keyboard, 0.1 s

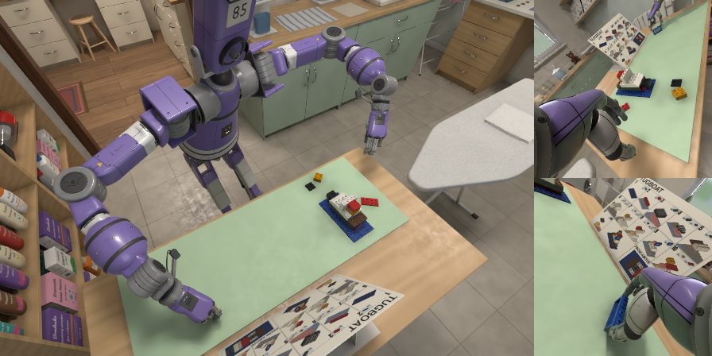R -201 820 167, 0 100 0, 91 0 -42, 37, tips 14 11 125, 15 83 125, 6 44 68, -10 40 60. L 364 728 719, 0 100 0, 15 0 99, 46, tips 16 -16 124, 24 -77 126, 6 -77 125, -10 -41 66. Base. Camera 1729, -3 79 62, 100 3 0

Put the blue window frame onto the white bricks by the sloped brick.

R> d1 r10 w1 x15
